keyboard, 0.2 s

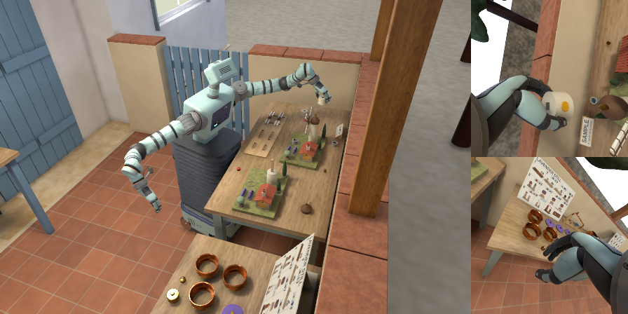R -407 1065 1048, 6 100 3, 64 -1 -77, 27, tips 13 19 104, 20 59 105, 5 59 105. L 468 907 1722, 28 92 26, -67 -1 74, 45, tips 13 -10 105, 20 -68 106, 6 -67 105. Base. Camera 1231, -3 60 80, 100 4 0

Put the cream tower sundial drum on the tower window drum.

L> a23 r15 s39 e2 x15
